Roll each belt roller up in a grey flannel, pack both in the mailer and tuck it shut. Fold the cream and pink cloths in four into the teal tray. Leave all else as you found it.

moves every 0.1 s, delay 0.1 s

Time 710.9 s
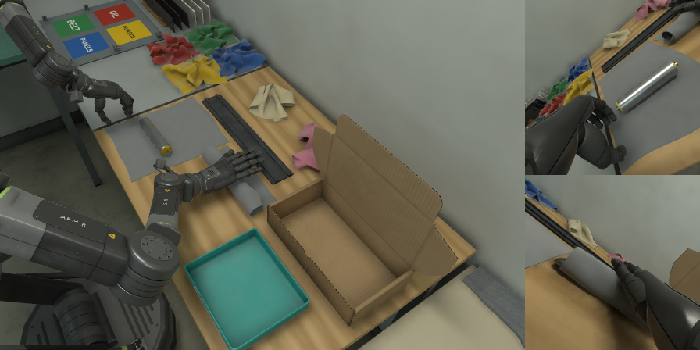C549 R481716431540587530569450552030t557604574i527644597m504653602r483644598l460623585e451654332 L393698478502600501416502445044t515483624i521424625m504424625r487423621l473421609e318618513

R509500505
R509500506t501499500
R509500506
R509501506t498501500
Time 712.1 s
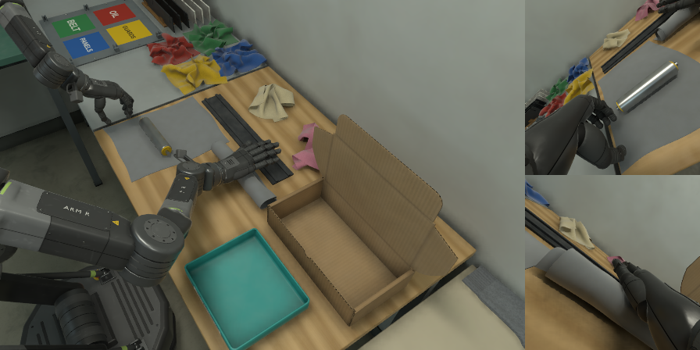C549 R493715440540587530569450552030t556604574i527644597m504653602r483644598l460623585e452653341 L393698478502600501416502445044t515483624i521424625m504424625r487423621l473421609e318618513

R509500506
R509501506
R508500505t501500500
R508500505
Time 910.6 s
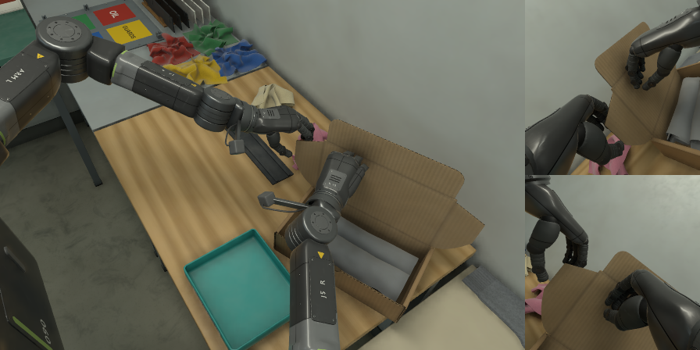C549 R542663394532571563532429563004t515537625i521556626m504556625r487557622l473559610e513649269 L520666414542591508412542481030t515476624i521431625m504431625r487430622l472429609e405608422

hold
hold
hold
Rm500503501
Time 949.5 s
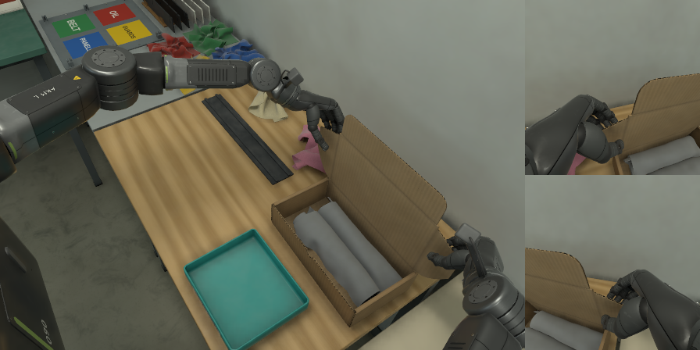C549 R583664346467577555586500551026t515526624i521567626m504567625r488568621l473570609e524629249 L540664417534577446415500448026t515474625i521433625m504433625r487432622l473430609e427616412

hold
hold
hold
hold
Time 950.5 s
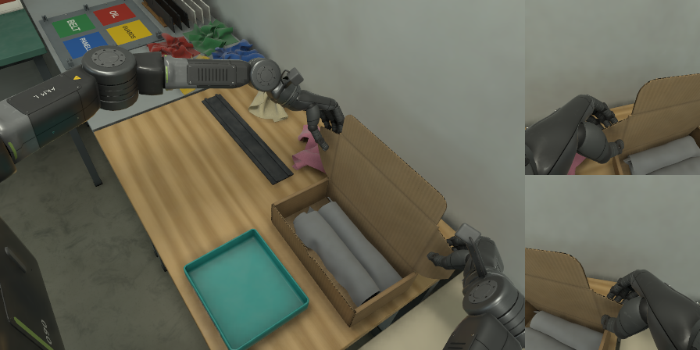C549 R583664346467577555586500551026t515526624i521567626m504567625r488568621l473570609e524629249 L540664417534577446415500448026t515474625i521433625m504433625r487432622l473430609e427616412

hold
hold
hold
hold
hold
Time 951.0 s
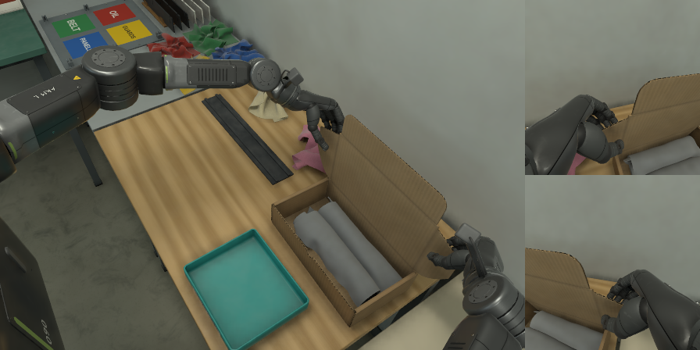C549 R583664346467577555586500551026t515526624i521567626m504567625r488568621l473570609e524629249 L540664417534577446415500448026t515474625i521433625m504433625r487432622l473430609e427616412

hold
hold
hold
hold
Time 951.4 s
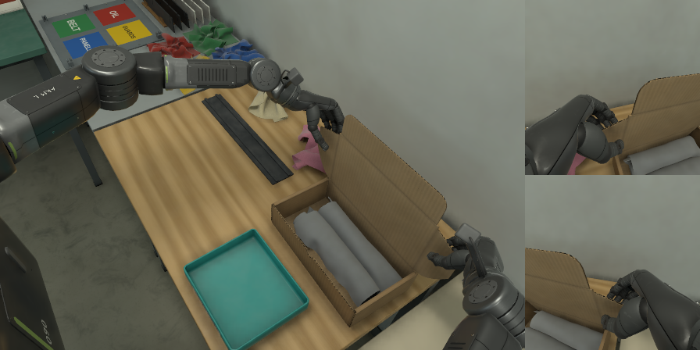C549 R583664346467577555586500551026t515526624i521567626m504567625r488568621l473570609e524629249 L540664417534577446415500448026t515474625i521433625m504433625r487432622l473430609e427616412

hold
hold
hold
hold
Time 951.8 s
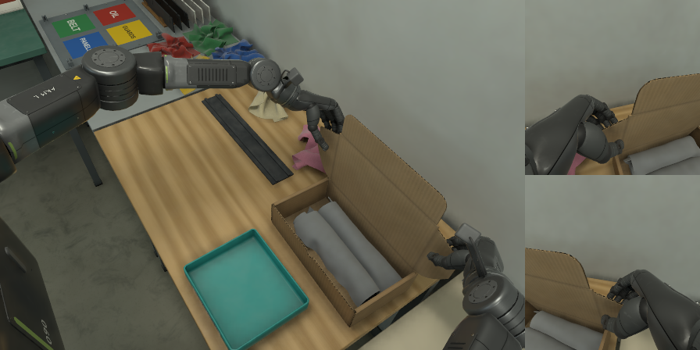C549 R583664346467577555586500551026t515526624i521567626m504567625r488568621l473570609e524629249 L540664417534577446415500448026t515474625i521433625m504433625r487432622l473430609e427616412

hold
hold
hold
hold
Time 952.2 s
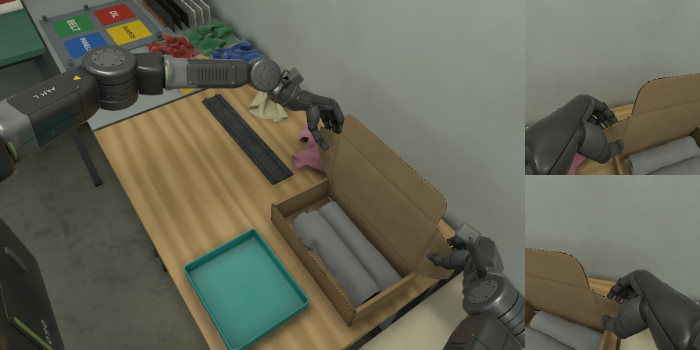C549 R583664346467577555586500551026t515526624i521567626m504567625r488568621l473570609e524629249 L540664417534577446415500448026t515474625i521433625m504433625r487432622l473430609e427616412

hold
hold
hold
hold
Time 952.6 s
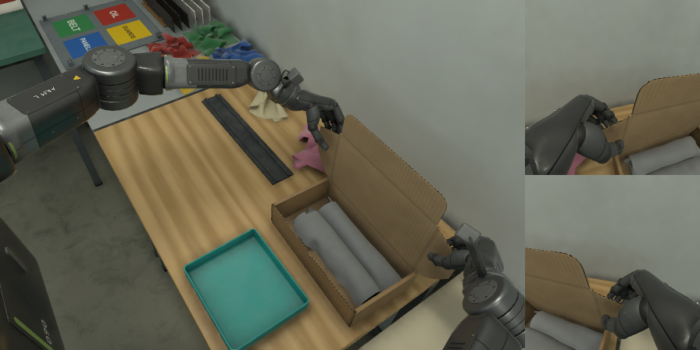C549 R583664346467577555586500551026t515526624i521567626m504567625r488568621l473570609e524629249 L540664417534577446415500448026t515474625i521433625m504433625r487432622l473430609e427616412

hold
hold
hold
hold
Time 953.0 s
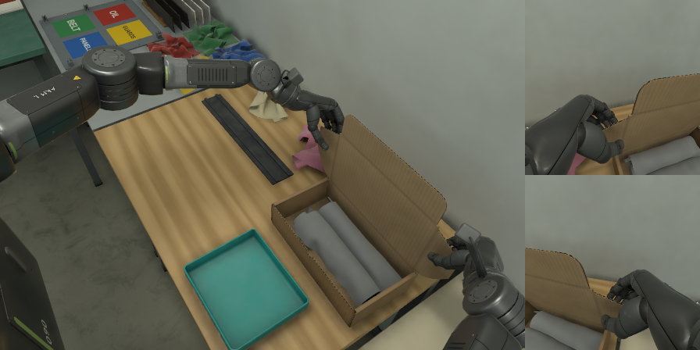C549 R583664346467577555586500551026t515526624i521567626m504567625r488568621l473570609e524629249 L540664417534577446415500448026t515474625i521433625m504433625r487432622l473430609e427616412

hold
hold
hold
hold
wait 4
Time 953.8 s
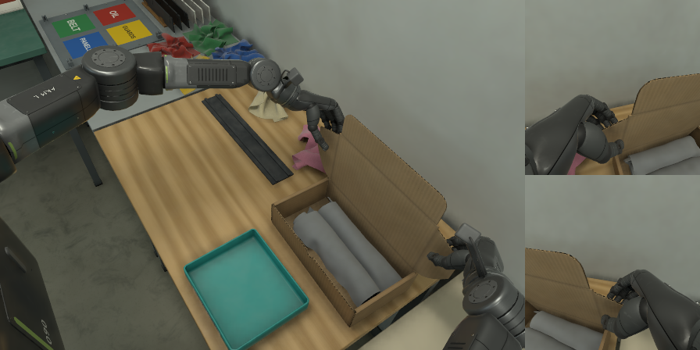C549 R583664346467577555586500551026t515526624i521567626m504567625r488568621l473570609e524629249 L540664417534577446415500448026t515474625i521433625m504433625r487432622l473430609e427616412

hold
hold
hold
hold
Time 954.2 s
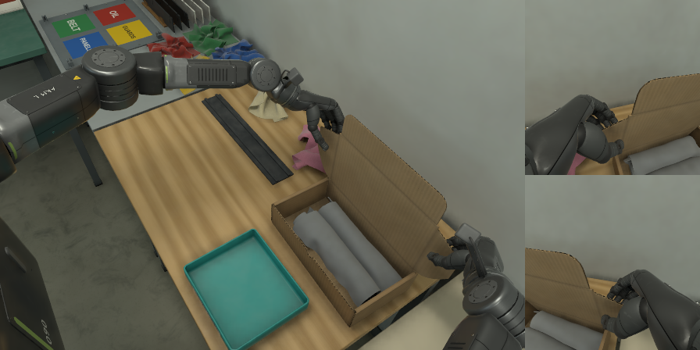C549 R583664346467577555586500551026t515526624i521567626m504567625r488568621l473570609e524629249 L540664417534577446415500448026t515474625i521433625m504433625r487432622l473430609e427616412

hold
hold
hold
hold
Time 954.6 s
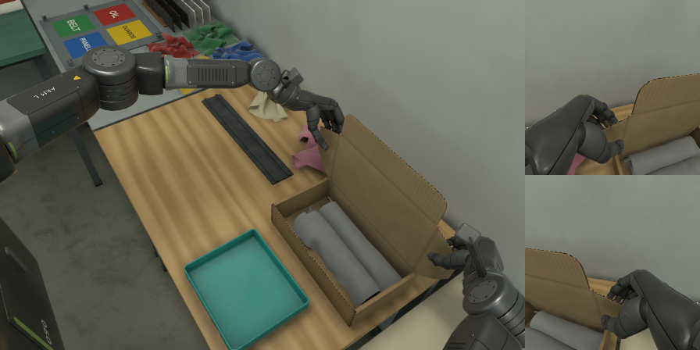C549 R583664346467577555586500551026t515526624i521567626m504567625r488568621l473570609e524629249 L540664417534577446415500448026t515474625i521433625m504433625r487432622l473430609e427616412

Rt500503500i500497500m500497500r500498500l500498500 Lt500497500i500502500m500502500r500503500l500503500
Rt500504499m500499499r500496500l500496500 Lt500496499i500501500m500501500l500504500
Rt501510498i500495499m500497499 Lt501490497i500504499m500502499r500503500
Rt500501500i500498500m500499500 Lt500499500i500499500m499500500
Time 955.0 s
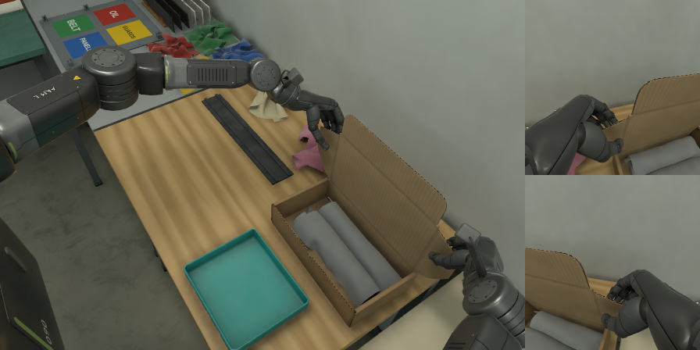C549 R583664346467577555586500551019t515531624i521564625m504565625r488565621l473567609e524629249 L540664417534577446415500448020t515469624i521435625m504434625r487435622l473433610e427616412

Rt500504499i500497499m500498500 Lt500495499i500503500m500502500
Rt499496501i500501500m500500501 Lt501491498i500505499m500503500
Lt500503501i500500501m500501500
Rt500497501 Li500499501
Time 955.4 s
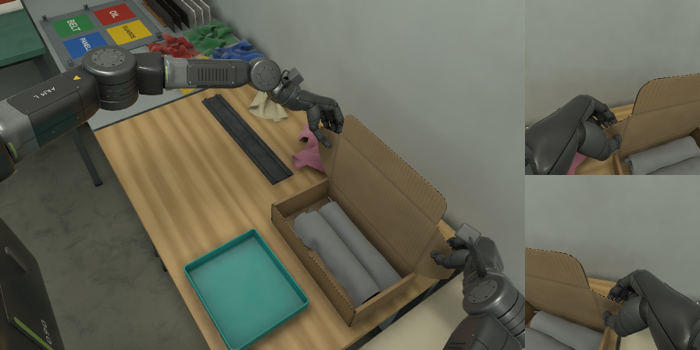C549 R583664346467577555586500551018t515531624i521563625m504564625r488564621l473566609e524629249 L540664417534577446415500448010t516463622i521438625m504436625r487435622l473434610e427616412

Rt500501501i500499501m500497500r500498500l500498500 Lt499505502i500500501m500502501r500503500l500503500
Rt500503500i500499500m500499500r500497500l500497500 Li500501499m500500501
Rt501511498i500495499m500496499 Lt500491497i500505498m500502499
Rt500503499i500498499m500499499 Lt500498500i500501500m500501500
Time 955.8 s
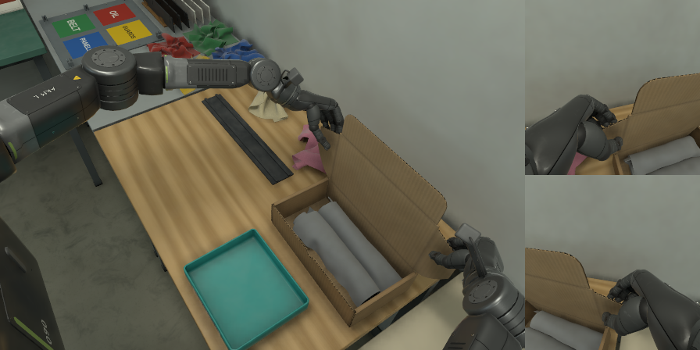C549 R583664346467577555586500551013t515533624i521562625m504562625r488562621l473564609e524629249 L540664417534577446415500448014t515467624i521438625m504437625r487438622l473436609e427616412

Rt501507498i500495499m500497499r500496500l500496500 Lt501493498i500504499m500503499r500504500l500504500
Rt500499501i500498501m500497501 Lt500503501i500498501m500501500r500502500l500503500
Rt500505499i500498500m500499500 Lt500501501i500501501m500502500r500503500
Rt501515494i499493497m500496498 Lt500493498i500503499m500502499
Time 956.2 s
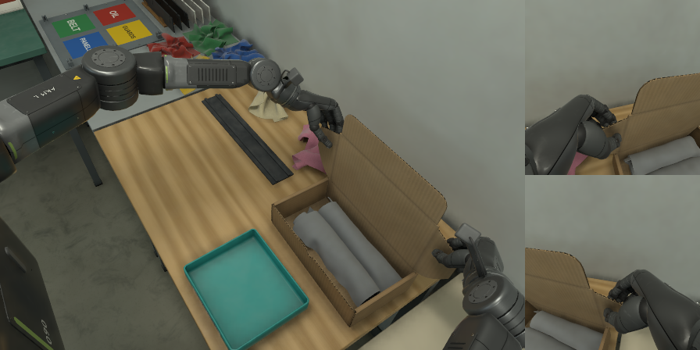C549 R583664346467577555586500551006t516538624i521558625m504559625r488558621l473560609e524629249 L540664417534577446415500448011t515465624i521439625m504439625r487441622l473439610e427616412

Rt502522491i499489495m500494497 Lt500501501i500501500m500501500
Rt502515494i499492497m500495498r500496500l499496500 Lt500499500i500502500
Rt501508498i500494499m500497500 Lt501492497i500505499m500502499
Rt501506498r500498499 Lt502480492i499511496m500506498
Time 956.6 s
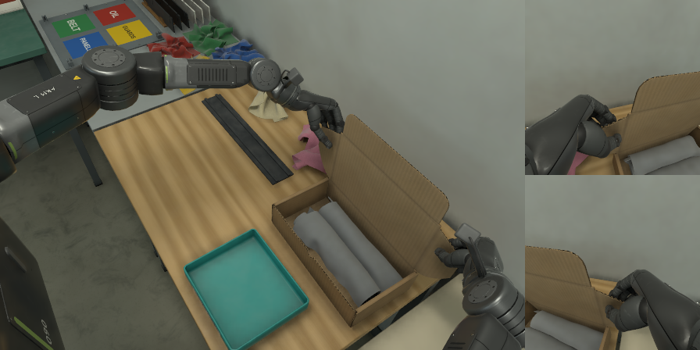C549 R583664346467577555586500551000t515543622i520556624m504557624r488557622l472557609e524629249 L540664417534577446415500448004t516461623i521443625m504440625r487442622l473439610e427616412

Rt501506498i500495498m501498499r500498499 Lt499503501i500500501m500501500
Rt500505499i500496499m501498500l500499500 Lt500504501i500501500m500498501r500504500l500504500
Rt500502500i500498500m500499500r500501500 Lt500499500i500503499m500499501
Rt500501500i500499500 Lt501493498i500504498
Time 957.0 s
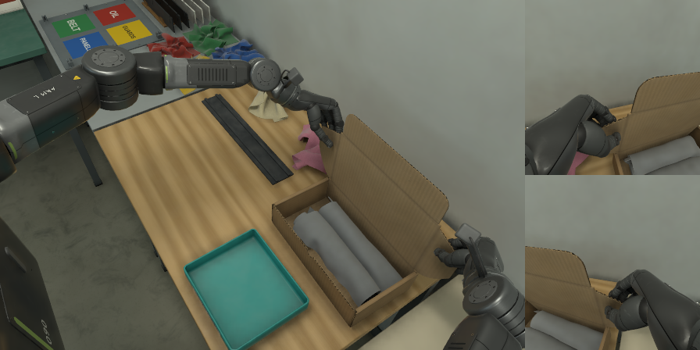C549 R583664346467577555586500551000t515542623i521556625m504556625r488556621l472556609e524629249 L540664417534577446415500448003t515461623i521444625m504441625r487444622l472442610e427616412

Rt500504499i500497499r500501500 Lt501489496i500505498m500502499
Rt501513494i499492496m500497498r500498499 Lt503479490i499511495m500505497r501504498
Rt503523488i499487494m501494497r500497499 Lt503476488i499514494m501506497
Rt503525487i499485494m501493497 Lt503476488i499515494m501505498r501506497l500501500
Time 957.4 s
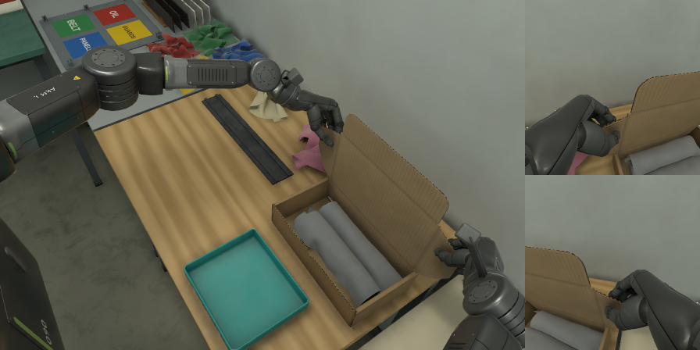C549 R583664346467577555586500551000t516543622i520556624m504556624r488556621l472555609e524629249 L540664417534577446415500448000t516457622i521445624m504444623r488445622l473443609e427617412

Ri499485494r500497499l500499500 Lr501505498
Rm500492496
Rt503524488i500484493 Lt503476488i499516493m500505498l500501500
Rr501497499
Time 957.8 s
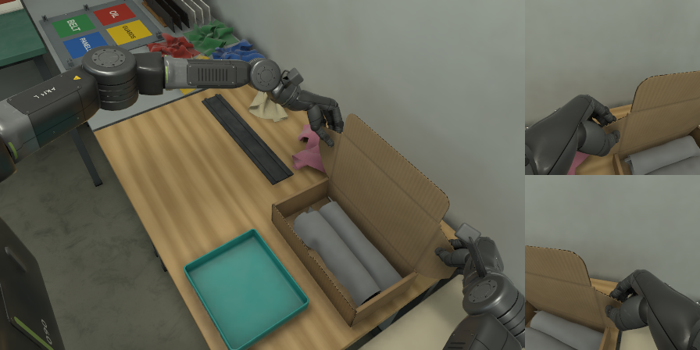C549 R583664346467577555586500551000t515543622i520556625m504556624r487556621l472555609e524629249 L540664417534577446415500448000t516457622i522445625m505444623r488445622l472444609e427617412

hold
hold
hold
hold
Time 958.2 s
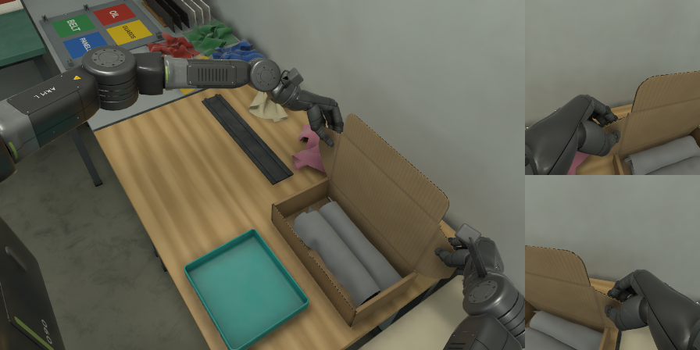C549 R583664346467577555586500551000t516543622i523555625m504556624r488556621l472555609e524629249 L540664417534577446415500448000t517457622i524445625m505445623r488445621l472445610e427617412

hold
hold
R497498500
hold
hold
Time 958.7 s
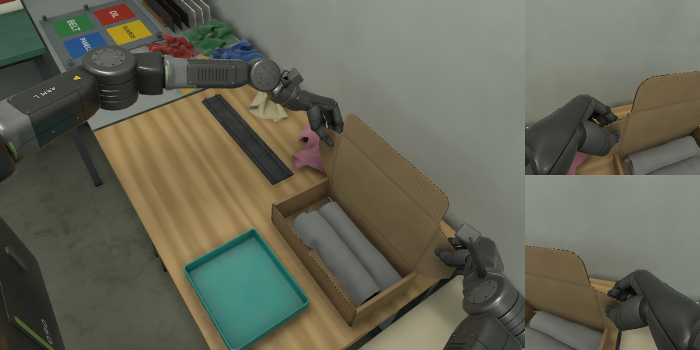C549 R583664346467577555586500551000t516543622i523555625m504556624r488556621l472555609e524629249 L540664417534577446415500448000t516458622i524446625m505445623r488445621l472445610e427616412

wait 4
Li496516493l501501500
hold
R498498500500503500500 L498497498500497500500
R496498500500506500500 L498497497500494500500
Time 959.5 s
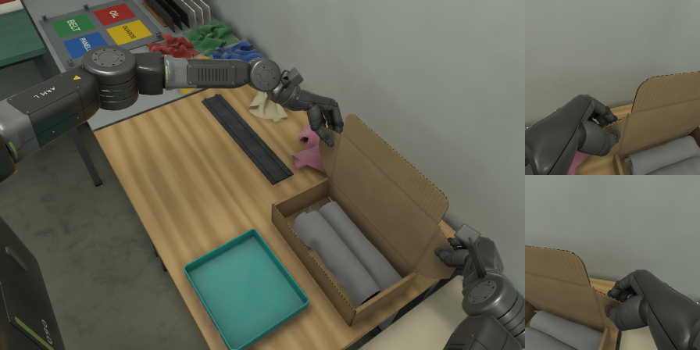C549 R583664346468577555587500550000t516543622i523555625m504556624r488556621l472555609e524629248 L540664417534577446416500446000t516458622i523446625m505445623r488445622l473445610e426616412

R495498499500508499500 L497497497500492500500i496517492l501502499
R495498499500508499500 L497497496500491500500e497481502
R496498499500508500500i496484493 L497498496500491500500
R496498499500508500500 L496499498501491501500t506475488i504515494
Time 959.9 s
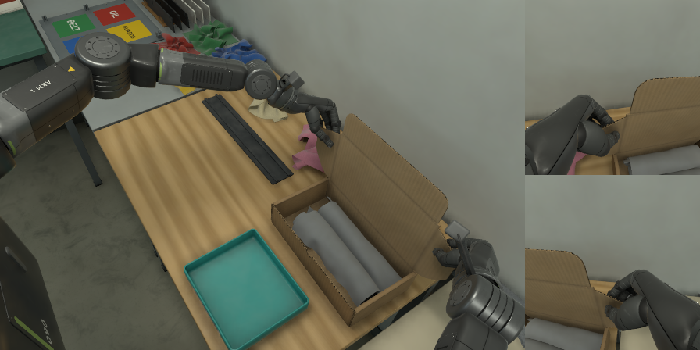C549 R582664345475577559592500540000t516543622i522555625m504556624r488556621l472555609e524628244 L539663416541577451423501437000t514457622i516446624m505445623r488446621l473446609e424609414

R496498499499509500500 L497499498501491501500
R496498498499509500500l502499500 L497499498500492501500e506480495
R496499498500510500500e501495496 L497498496500491500500i498516492l499501500e506479493
R496499499500511500500 L496498495500489500500e508477492
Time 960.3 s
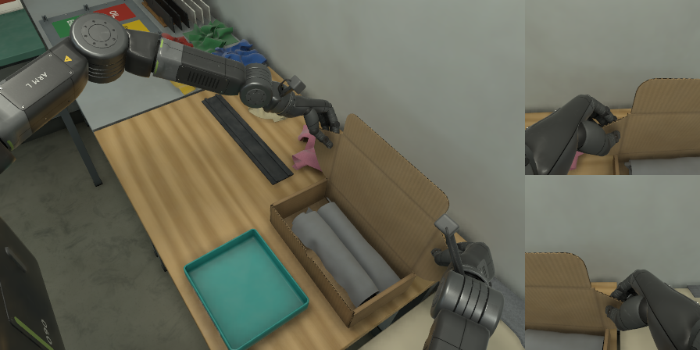C549 R581664345483577561596499528000t515543622i518555624m504556624r488556621l472555609e524627241 L539664416546578457431501428000t516458623i522446625m505445623r488445622l474445609e426599412

R495499499499511500500 L496498495500489501500e508481492
R495499499499511500500 L497499496500488501500e502496498
R495499499500512500500 L497499496500488500500e498510504
R495499500500512500500 L497499496500488500500
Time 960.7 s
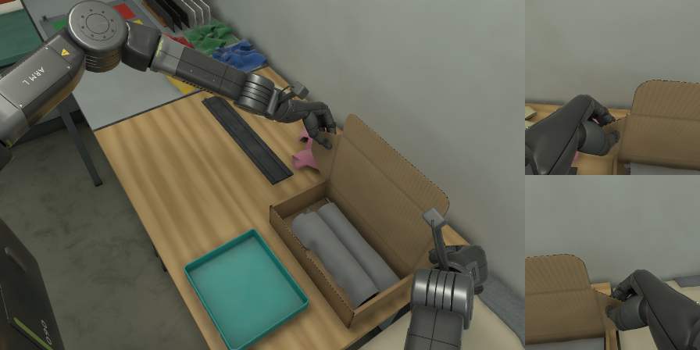C549 R580663345493578562599499512000t515543622i518555624m504556624r488556621l472555609e524626240 L538664415552578465443501418000t515458622i519446624m505445623r488445622l473445610e426596411

R495499500499512500500 L497499496500488500500
R495499501499511500500 L497499496500488500500
R495499501500511500500 L498498496500488500500
R495499501500511500500i502485493l501498499 L498498496500488500500
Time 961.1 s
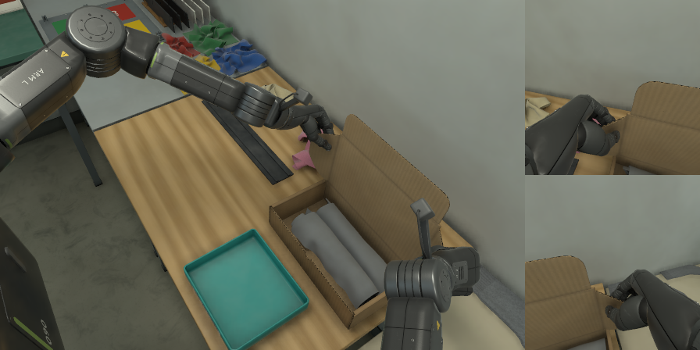C549 R579663345504578562600499496000t515543622i518555624m504556624r488556621l472555609e524628242 L538663414557578475458501409000t515457622i519445624m505445623r488445622l473445610e426598412

R495499501500512500500 L498498496500488500500
R495499501500512500500 L498498496499488500500i500516493l498501499
R495498501500511500500 L498498496499489500500
R495498501500511500500 L498499496500489500500e512499492
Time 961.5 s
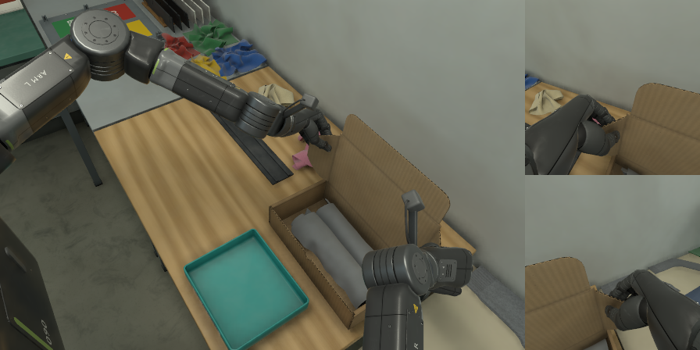C549 R578663345514578560598498480000t515543622i520555625m504556624r488556621l471555609e524629245 L537663413560578484473501404000t514457622i518445624m505445623r488445622l472445609e429599410

R495498502500512500500 L499499495500488501500e513497490
R495499502500512500500 L499499495500488501500
R495499502500511500500 L499499495500489500500
R495499502500511500500 L498499496500489500500
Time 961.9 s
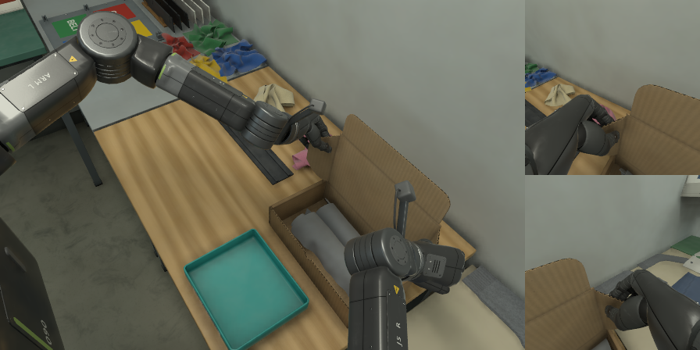C549 R577663345524578557593498464000t515543622i520555625m504556624r488556621l472555609e523631250 L537663412562579495489502401000t514457622i517445624m505445623r488446621l472445609e433598407

R496499502499510500500 L499499496500489501500
R496498502499509500500 L499499496500490501500
R496499502500509500500 L499499496500491500500
R496499502500509500500e499499514 L499499496500492500500
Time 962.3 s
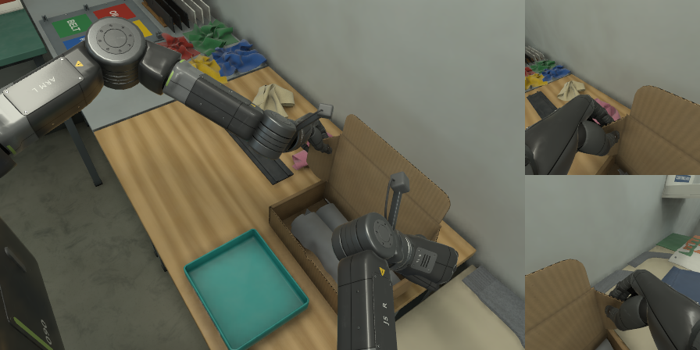C549 R576663346532579553587497451000t515543622i520555625m504556624r488556621l472555609e523631256 L537663411561579504503503400000t514457622i517445624m505445623r488446621l472445609e437599404

R496499502500508500500e500497514 L500499496500492500500t506475487i503517492r500504498l500501500
R497499502500508500500 L500499496500491500500
R497499502500509500500 L500499496500491500500
R496499502500508500500 L501498496499492500500i495514494
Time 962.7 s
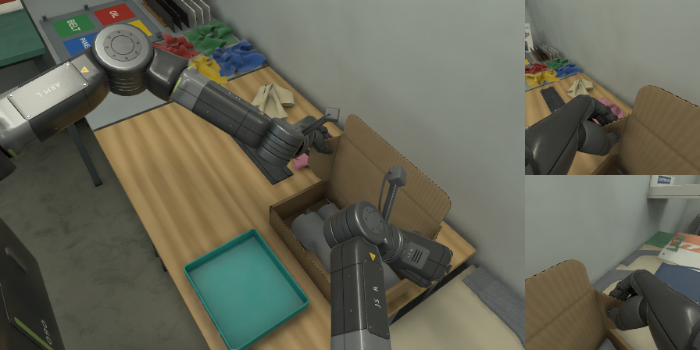C549 R576663346539579548581497441000t515543622i520555625m504556624r488556621l472555609e523631261 L537664411560579512516503401000t518458623i526446625m505445623r488446621l472445609e441600400

R497499502500505500500 L500498496499495500500
hold
L499498499t503475488i498518492m500506498l501502500
Rt503524488m501492496r500498499
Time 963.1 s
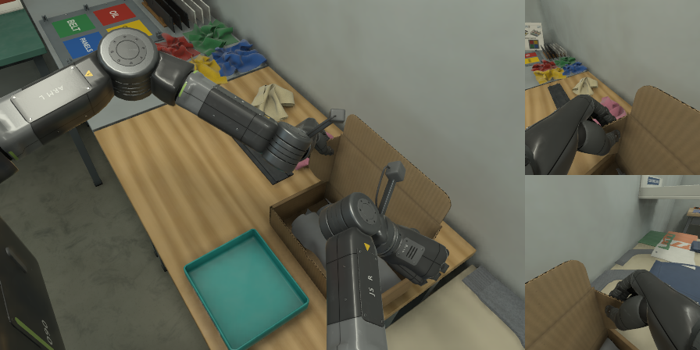C549 R575663347541579546578496437000t515543622i520555625m504556624r488556621l472554609e522631263 L537663410560579514520503402000t516457622i521444625m504445624r487445621l472446609e442601399

hold
L499498499
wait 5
Lt502475487i498519491l502501499
hold
hold
Rt502518492i500488495m500494497r500499500 Lt502481491i498514494m500504498r500503499
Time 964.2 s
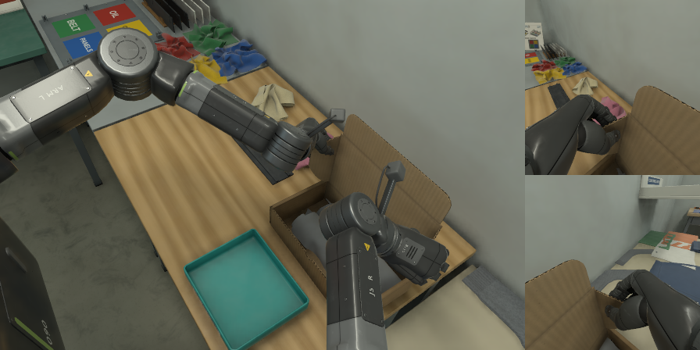C549 R575663347541579546578496437000t516543623i521556625m504556624r488556621l472554609e522631263 L537663410560579514520503402000t516457623i521444625m504444624r487445622l473446609e442601399

Rt501506498i500496499m500498499l501500500 Lt500493497i499505498m500502499r500501500l500501500
Rt500499500i500501500m500501500r500501500l500501500 Lt500501500i500499500m500499500r500499500l500499500
Rt500499500m500501500r500501500l500502500 Lt500501500i501499500m500499500r500499500l500498500
Rt500498500i500502500m500502500r500502500l500502500 Lt500502500i501498500m500498500r500498500l500498500
Rr500502500l500502500 Lt500502500i500498500m500498500r500498500l500498500
Lt500502500m500498500r500498499l500498500
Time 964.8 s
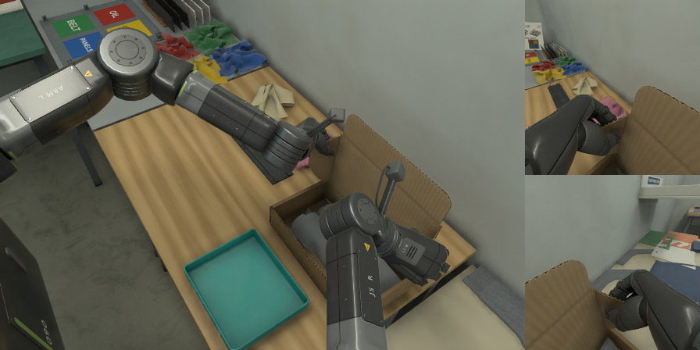C549 R575663347541579546578497437003t515541623i520559625m504559625r488559621l471557609e522631263 L537663410560579514520503402003t516459623i522441626m504442624r487442622l472443609e442601399

hold
Rt500498500i500502500m500502500r500502499l500502500 Lt500502500i500498500m500498500r501497499l500498500
Rt500491501i500506500m500507500r500506499l501509500 Lt500509501i500494500m500493500r501494499l501493500
Rt500490501i500507500m500508500r500507500 Lt499510501r501493500l501492499
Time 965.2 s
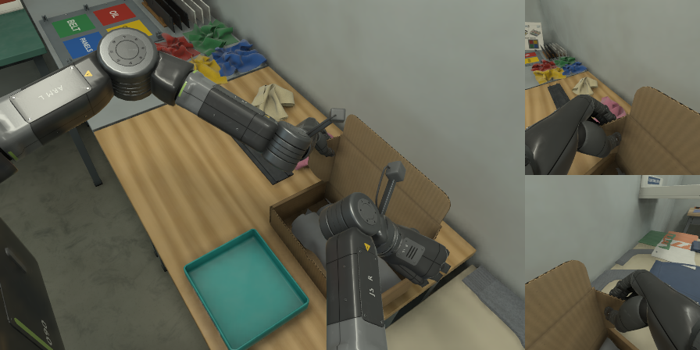C549 R575663347540579546578497437008t515538623i520561625m504561625r487562621l471561609e522631263 L538663410560579514520503402009t516463623i522438626m504438625r488438621l472438610e443601399

Rt500491501i500504500m500505500r500507500l501509500 Li499496500m500496501r500495501l501493499
Rm500501501l502506499 Lm500500501r500498501l502493499
Rr500501500l503504499
Rt500496500i500503500m500502500r500501501l503505499 Lt500503500i500498500m500498500r500498500l502495499
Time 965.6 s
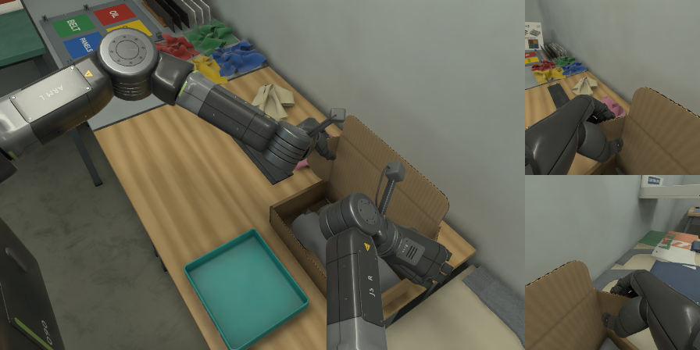C549 R575664347540579546578497437021t515529624i520565625m504566625r487569621l473572608e522631263 L538663410560579514520502402021t515471624i521434626m504435625r488433622l474428609e443601399

R498498498500499501500l502503500 L497499500500501501500t500504501l500498500
R497499496500497501500t500496500m500502500r500501500l502502500 L495499499500503501500l499502501
R496500494500494501500t500496500i500504500m500503500r500502500l500501501 L492500499499505501500t500505500i500496500m500496500r500496500l499501501
R495501493500491502500t500496500m500503500r500503500l498499501 L490500499499507501500t500502500i500498500m500498500r500498500l499502501
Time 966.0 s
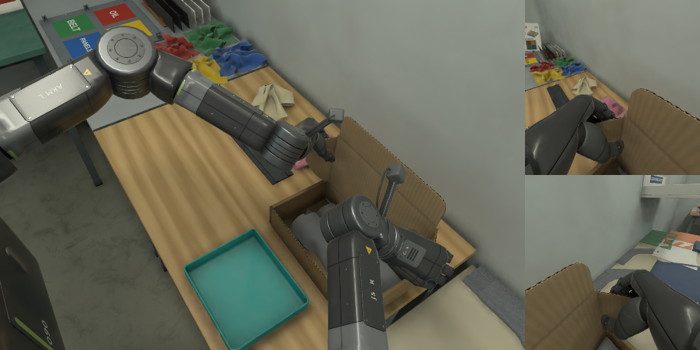C549 R575664346537579548581498441029t515525624i521569625m504569625r487571622l475575609e523631260 L536664410559580511516502401028t515475625i521432626m504432625r488431622l473427609e441600401

R495500492500490503500t500495500i500505500m500505500r500505500l499502501 L490500500498508501500t500505500i500495500m500495500r500495500l499496500
R495500492500491502500i500503500m500503500r500503500l499500500 L490500500498508501500t500502500i500498500m500498500r500499500l499499500
R495500493500492502500t500495500i500505500m500505500r500505499l499504500 L491500499499507501500t500506500i500494500m500494500r500495500l500494500
R496500495499494501500r500502500 L493501498499505500500r500496500l500496500
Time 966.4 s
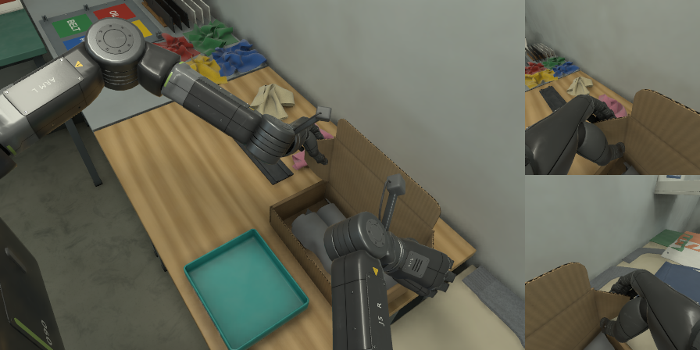C549 R573665343528581552588500452039t515520624i521574625m504574625r487576622l473576609e523631252 L533664409559581503505500400037t515479625i521427626m504427625r488426622l472424609e435599405

Rr500501500 L496500499499503500500r500496500
R498499499500499500500 Lr500499500
hold
Rr500499500
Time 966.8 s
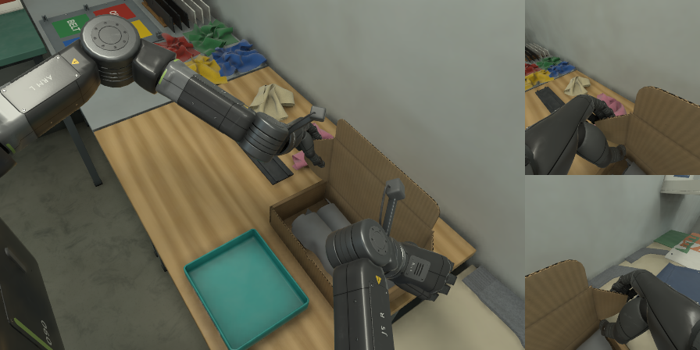C549 R572665342526581552589500455044t515518624i521576625m504576625r487578622l472579609e523631250 L532664409559581501502500400044t515483625i521424626m504424625r488423622l472421609e434599406

hold
hold
R499499500r500498500
R500500500
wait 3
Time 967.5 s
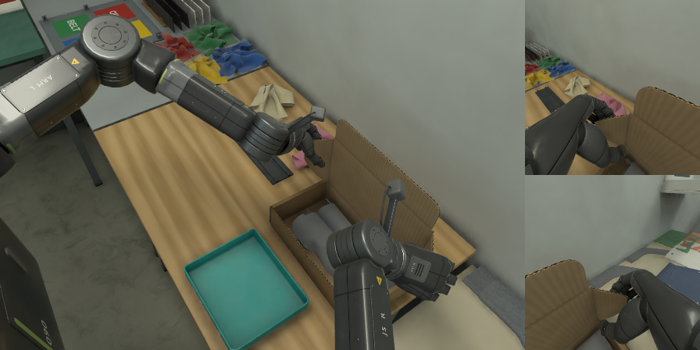C549 R573665342526581552589500455044t515518624i521576625m504576625r487577622l472579609e523631251 L532664409559581501502500400044t515483625i521424626m504424625r488423622l472421609e434599406

R497498499500499500500r500500499 L497499498
R495498499 L496500497501501500500
R493498499500498500500 L495499495501502500500
R492498499 L494499494500502500500
R491498499500498500500 L494499493500502500500
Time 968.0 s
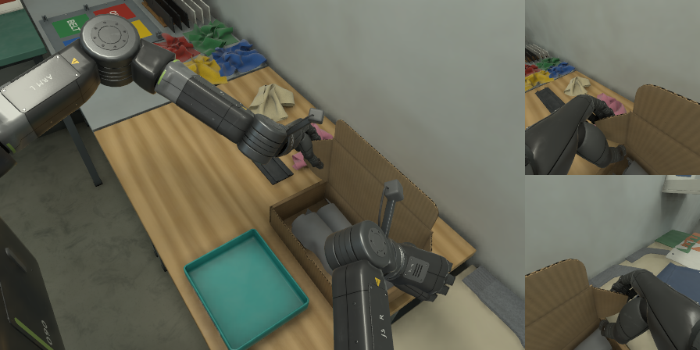C549 R571665342525581553590501457044t515518624i521576625m504576625r487578621l472579609e523632249 L531665408559581501500501400044t515483625i521424626m504424625r488422622l472421609e433599407

R491498500 L494499493r500501499
R491499500 L495499493500501500500r500502499
R492499500r501498500 L495499494
R492499500e501496500 L495499494
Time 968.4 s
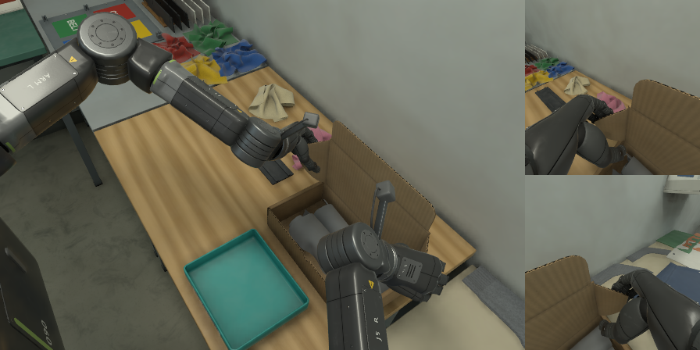C549 R568665342524581553591501458044t515518624i521576625m504576625r487578621l472579609e523632249 L529665405558581499498500400044t515483625i521424626m504423625r488422621l472421609e432598408

R492498500e501496500 L495499494
R492498500r500498501 L496499493e500506501
R492499500 L497499493e499509502
R492499501 L498499493r500502500
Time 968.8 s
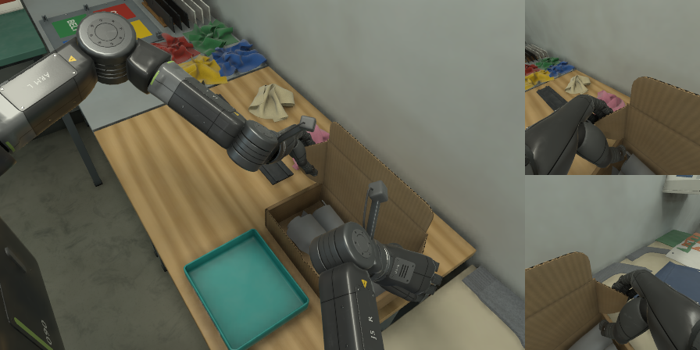C549 R565665342524581553591500458044t515518624i521577625m504577625r488577622l472579609e523631248 L527665403558581500498501400045t515483625i521423626m504423626r488423621l472421609e432600408

R492499502m500499500 L499499493
R492499503i501499500 L499499492m500502500
R492499504i501498500r500500499 L500499491r500500501
R492499505i501496500m500498500r500501499 L501498491i500504499m500502499r500499500
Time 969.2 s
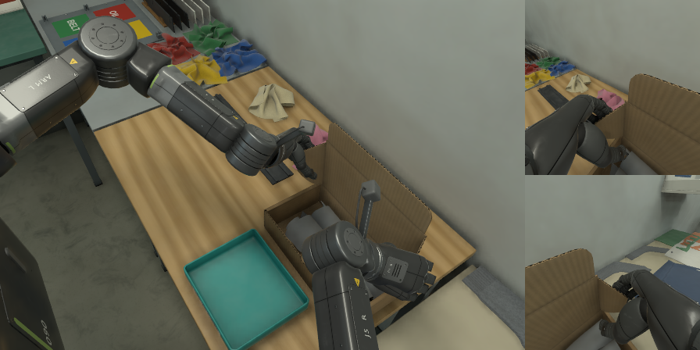C549 R562665342525581553590500457046t515518624i521579625m504577625r488576622l472579609e523632249 L527665400558581500499501400046t515483625i521421626m504423626r488425621l472421609e433601408

R493498506 L501499491i500505499
R494499507i500494500 L502499492i500507499m500502499r500499500
R494499507i500493500 L503499492
R494499507m500501500 L503499492i500509499m500500501
